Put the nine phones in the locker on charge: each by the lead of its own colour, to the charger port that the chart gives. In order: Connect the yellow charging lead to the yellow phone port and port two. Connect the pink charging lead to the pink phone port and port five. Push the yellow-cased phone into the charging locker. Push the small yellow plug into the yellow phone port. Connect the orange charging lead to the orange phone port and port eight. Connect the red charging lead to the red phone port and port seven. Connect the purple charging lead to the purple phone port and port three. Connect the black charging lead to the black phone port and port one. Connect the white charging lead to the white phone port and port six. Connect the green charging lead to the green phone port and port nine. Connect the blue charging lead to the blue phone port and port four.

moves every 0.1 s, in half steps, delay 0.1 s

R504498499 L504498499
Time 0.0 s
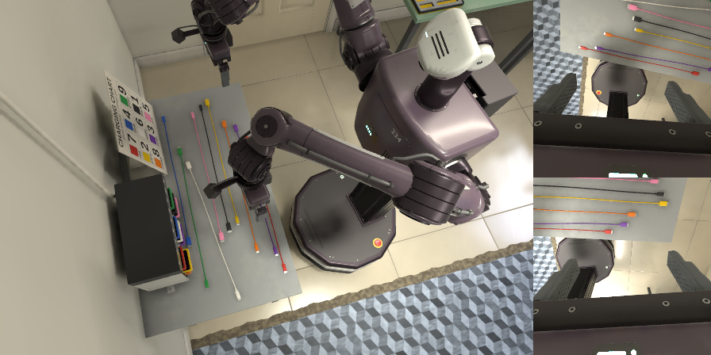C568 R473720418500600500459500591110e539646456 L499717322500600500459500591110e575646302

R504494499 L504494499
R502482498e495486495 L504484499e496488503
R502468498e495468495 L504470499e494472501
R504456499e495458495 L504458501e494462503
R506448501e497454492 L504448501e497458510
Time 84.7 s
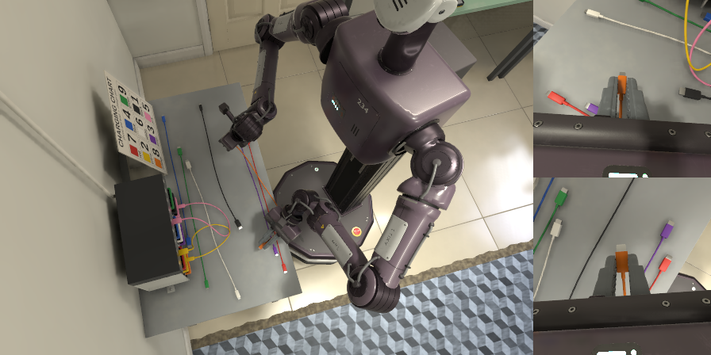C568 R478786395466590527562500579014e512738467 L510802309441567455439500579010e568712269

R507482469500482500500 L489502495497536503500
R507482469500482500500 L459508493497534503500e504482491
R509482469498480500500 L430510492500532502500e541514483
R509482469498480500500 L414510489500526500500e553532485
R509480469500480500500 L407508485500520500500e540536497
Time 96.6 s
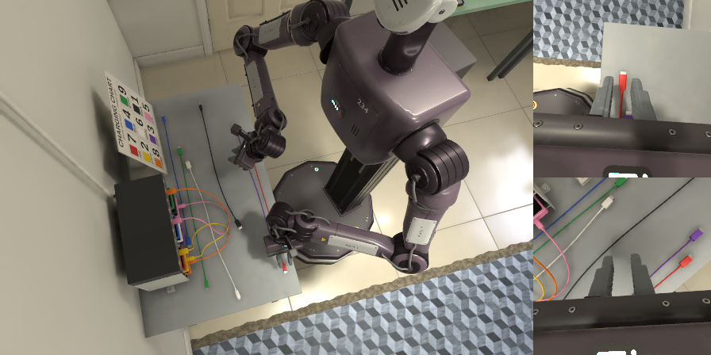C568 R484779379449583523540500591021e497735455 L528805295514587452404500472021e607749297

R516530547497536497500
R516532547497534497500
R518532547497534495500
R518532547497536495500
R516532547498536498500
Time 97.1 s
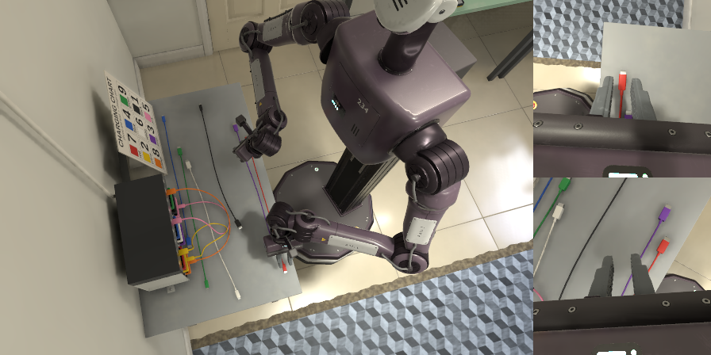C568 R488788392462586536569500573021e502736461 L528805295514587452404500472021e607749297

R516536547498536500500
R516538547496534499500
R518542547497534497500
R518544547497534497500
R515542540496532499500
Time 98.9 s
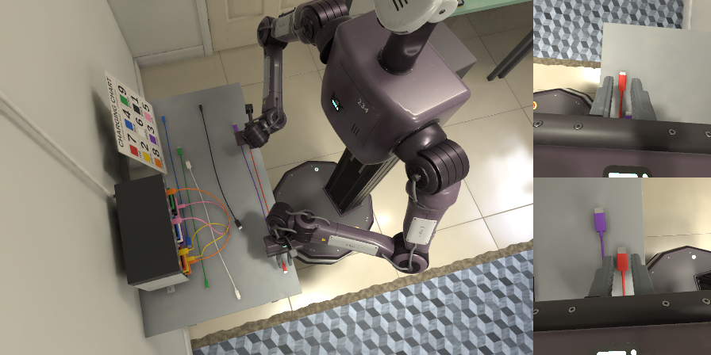C568 R494805410486588545595500531021e514738468 L528805295514587452404500472021e607749297

R502520500500504500500 L502510500479498493500
R500522500500504500500 L500512498475498492500
R500522498 L500512498473498492500
R502520498500502502500 L500512498473498492500
R502516500 L500512498475498494500
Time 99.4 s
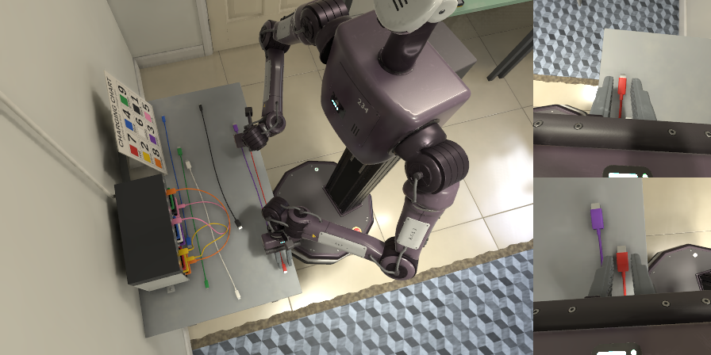C568 R493811410487588545596500528021e516741466 L528808294520574436404501471021e595746292

R502510500 L502516498481498496500
R502508500 L502520498488498497500
R502506500 L502518500
L502510500
L502504500500500500500
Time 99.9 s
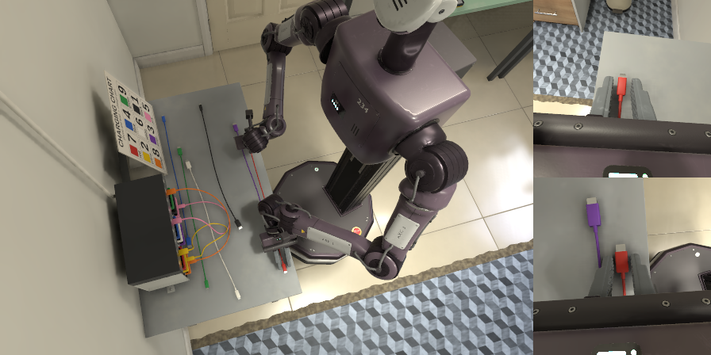C568 R493814410487588545596500528021e517742465 L528813294524564427405500469021e589746293

hold
hold
R502498500500500500479 L502498500500500500479
hold
hold
R502500500
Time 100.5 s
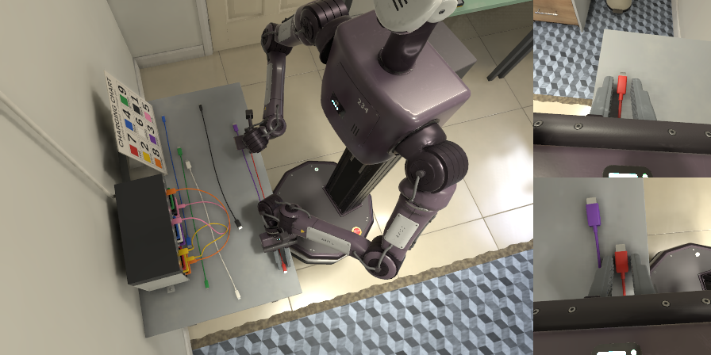C568 R494814410487588545596500528015e517742465 L528813294524564427405500469011e589746293

hold
hold
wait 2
R502486498 L502486502510500502500
R503470495 L501472506519500506500
R502462490500498500500 L499466506523502507500
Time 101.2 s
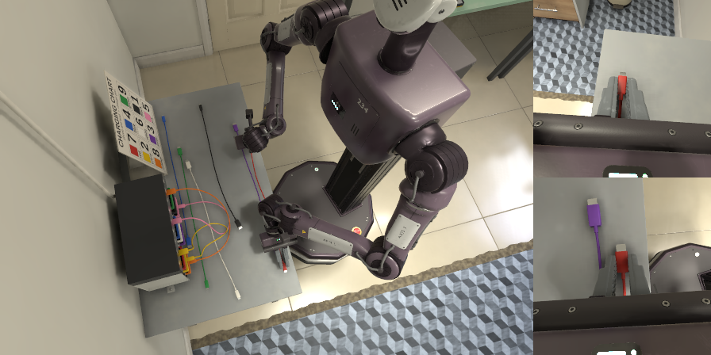C568 R494811410486588545596500528014e516741466 L527810295522570432405500469010e593746292

R501460486500494500500 L499466506521504507500
R498464483500488500500 L492468508514516503500
R496472483500484498500 L488470509504528501500
R494476480498484500500 L483474511498532500500
R495480478498482500500 L483478511496534499500
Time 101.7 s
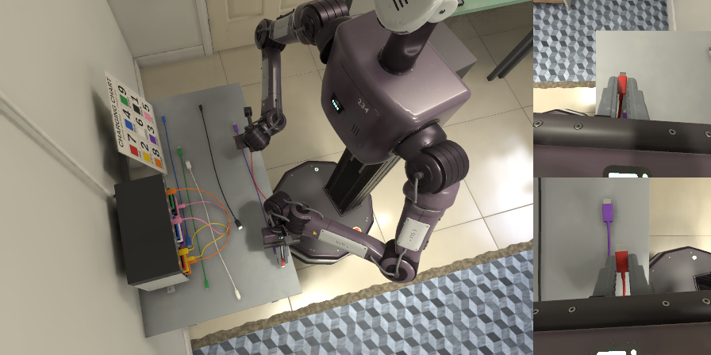C568 R493803405483588543593500537014e512739466 L525802297510577437401500484010e599746291

R494480480500482500500 L483478511496534501500
R496480481500482500500 L483478511496536501500
R494480480498482500500 L483480511496536501500
R494482480498482500500 L483480511496534501500e491480475
R494482480500482500500 L483480511496534501500e491478475
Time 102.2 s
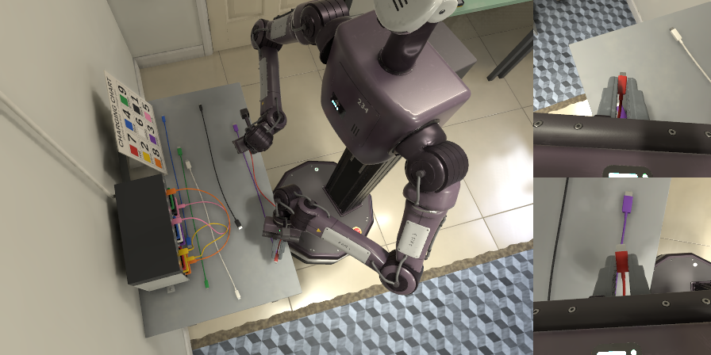C568 R491797399475589538584500554014e508738464 L519796300486574434402500521010e596739282

R494480480500482500500 L483478512496536501500e486474472
R494480480498482500500 L483478511495536503500e483468467
R494480480498482500500 L483480511495534503500
R494480480500482500500 L483480511495534503500
R494482480500482500500 L483480512495534503500
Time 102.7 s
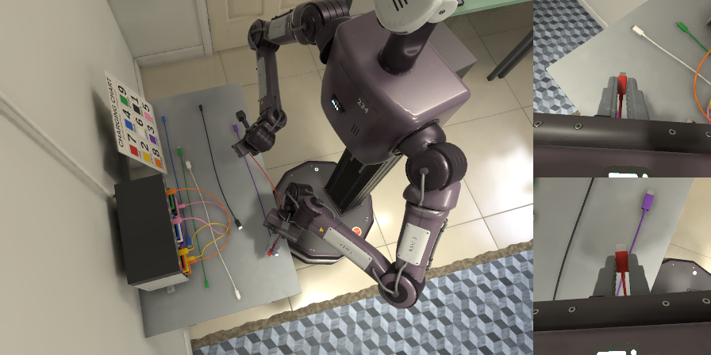C568 R489792393469589533573500568014e506737463 L514791303462570439415500552010e591729273

R494482480498482500500 L483478512497536503500
R494480480498482500500 L483478512497536503500
R496480481500482500500 L483480512497534503500
R496482483500482500500 L483482512497534503500
R496482483498484498500 L481482510498532502500
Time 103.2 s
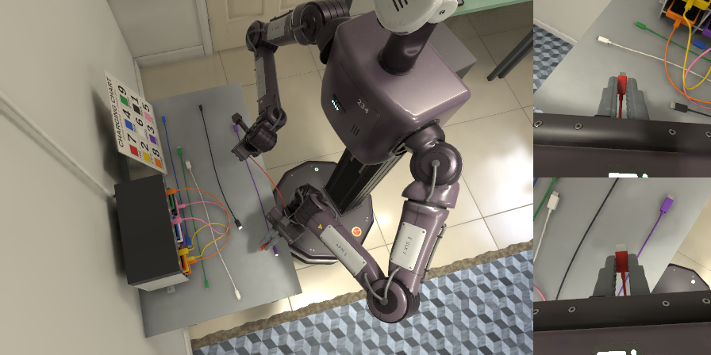C568 R487787388465590527561500579014e505737462 L509786306443567452435499576010e580713265

R494482482498484498500 L479482510498530502500
R496482483500484500500 L470486507498530502500e412372527
R496482483500482500500 L449488499498532502500e433382534
R494482480500482500500 L428490494500532502500e474428517
R494482480500482500500 L412494492500526500500e505484497
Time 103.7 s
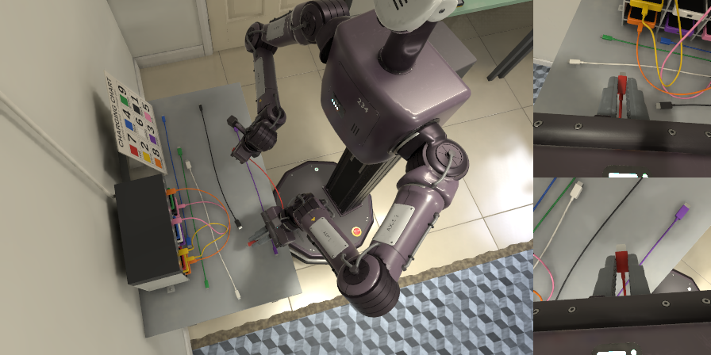C568 R485782383462590520546500589014e504738460 L496782307429565472463500593010e557678269

R495478478498482500500 L409496485500518500500e518520486
R495480478498482500500 L412498482500510500500e522542483
R496482481500482500500 L417498479502504502500e522552485
R496482483500484500500e494504488 L419498477e516558493
R495484487500486500500 L427498477500500500500e503548503
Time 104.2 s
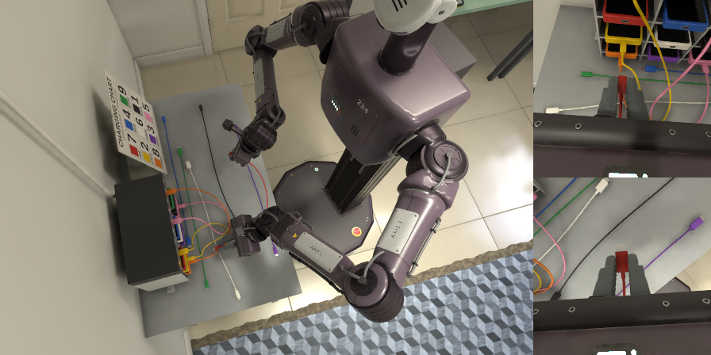C568 R483777377459590513531500595014e504739458 L472782301427564478472500596010e562688266

R496488489500490500500 L435498479e485526513
R499492494500492500500 L446498484e476510517
R499492494500494500500 L456498488
R501494496500496500500 L473498494
L491498496
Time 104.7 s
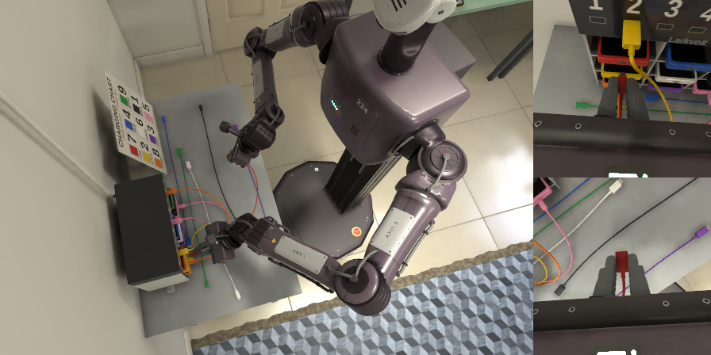C568 R482775375459591510524500597014e504739457 L457782297427565478472500596010e558692269

hold
hold
hold
hold
L498498500
L494496501498500502500
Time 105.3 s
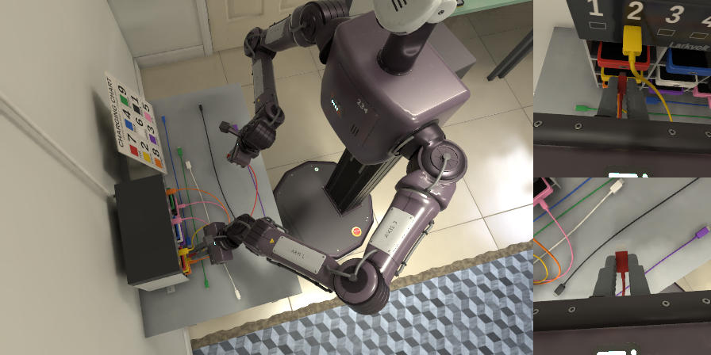C568 R482775375459591510523500597014e504739457 L457782297427565478471500596010e557692269

L490496500
L488498497
L489498495
L485498494
L481498494
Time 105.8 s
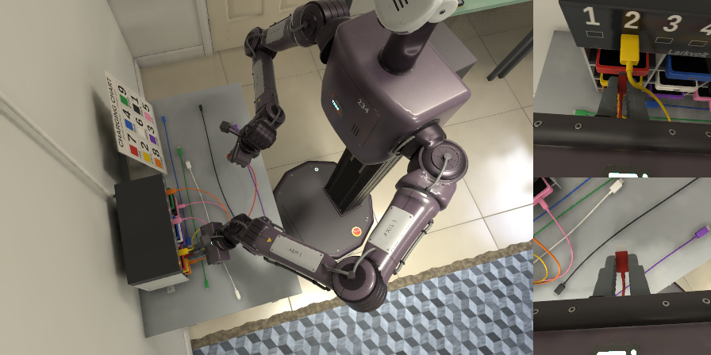C568 R482775375459590510523500597014e504739456 L455781296427565478472501596010e556692270

L479496493
L481496494
hold
hold
L496498499
L502498500499500504511
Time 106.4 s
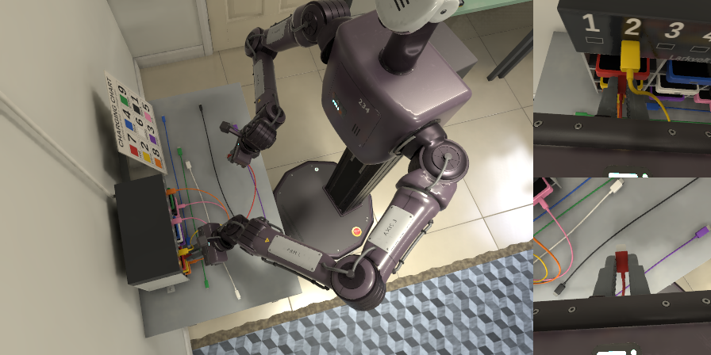C568 R482775374459590510523500597014e504739456 L454781296427565478472501596010e556693270

L504498501
hold
hold
hold
hold
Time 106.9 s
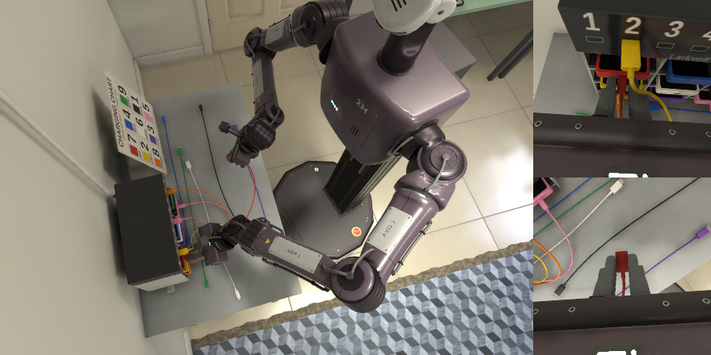C568 R482775374459591510524500597014e504739457 L454781296426564478472501596021e556693270

hold
hold
R499490485500492500500 L521484507e508488492
R497480470500484500500 L542472514e518478484
R495472460500480502500 L562472516e529482480
R492470453499478504500 L578482520e536488477
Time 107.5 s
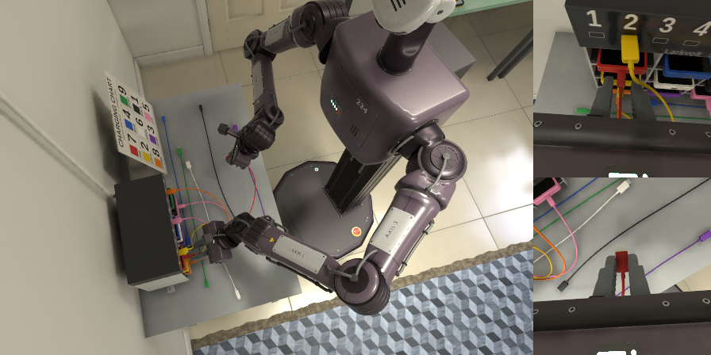C568 R481772370458591507516500599014e504741453 L460778298426564478472501596021e561689266

R491470451499478504500 L589490524e538490478
R488472452500478502500 L594494528e540492476
R483474451500476502500 L598496529e549502476
R477478450499476504500 L599496527e563520475
R471480448499478504500 L601498523500496498500e565522478
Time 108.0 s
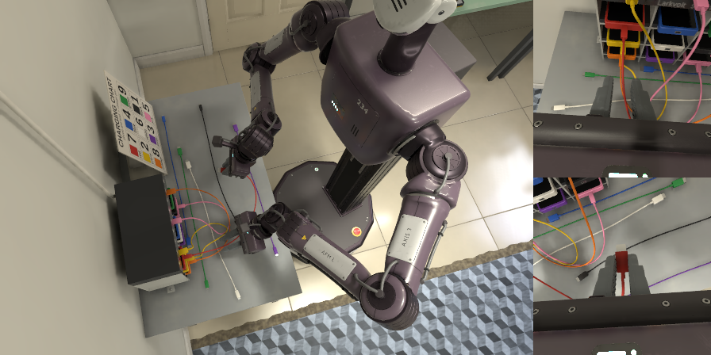C568 R477765356455589497494500600014e503744442 L485775305426564478472500596021e575689260

R467484447500478502500 L597502514501490496500e557520484
R460490452500480502500 L577510493503480495500e549526491
R456494457500482502500 L555518476504472493500e548538495
R453496465500486502500 L533520464504468491500e551556501
R453498471498492502500 L518518459504468491500e555572509
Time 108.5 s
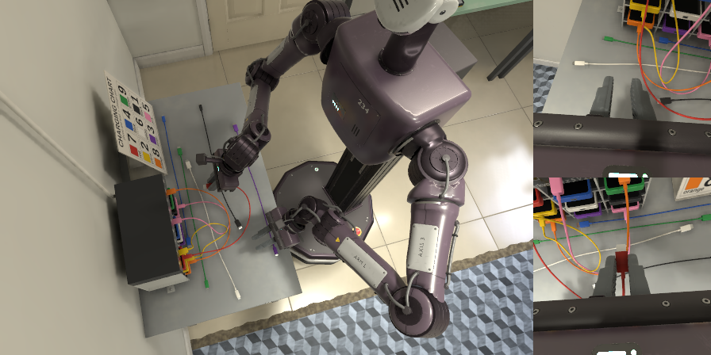C568 R466762343455589489475500597014e507747429 L506778304435569468456500590021e589698258

R456502478498494502500 L512518456504468491500e554582516
R457502484 L513518454504468491500
R456502488 L510516455506468491500
R455504490 L510518455508468494500
R463508492 L511518453508466494500
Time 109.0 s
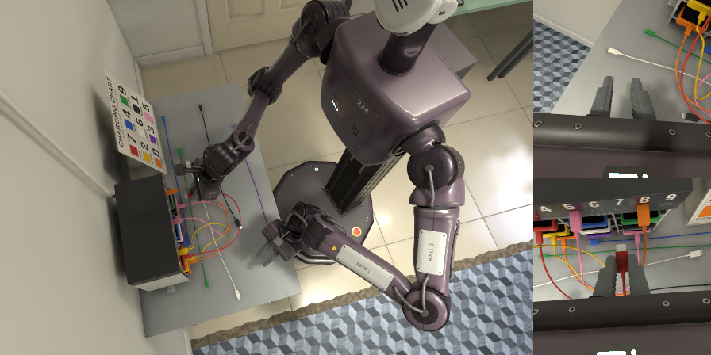C568 R454763337456589487472500596014e508748421 L509783291453576455431500572021e602721266

R469510493 L511516453508466494500
R474512496 L511514461506472493500
R480512497 L508510473503480495500e497544540
R490508500 L505504487502488498500e492520519
hold
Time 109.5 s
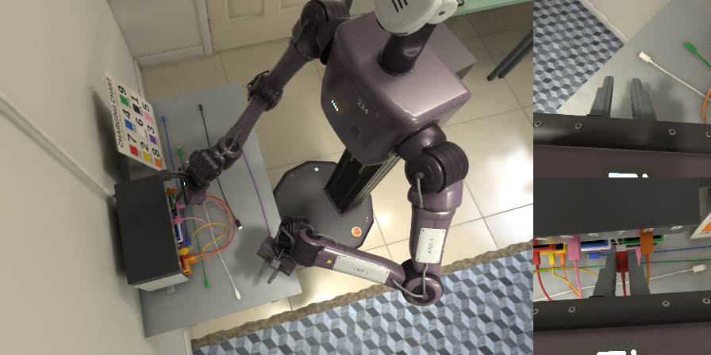C568 R446766334455589487471500596014e508748418 L511787281468581450416500554021e605735277

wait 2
R502498502
hold
L500498502
R499498504 L499498504
hold
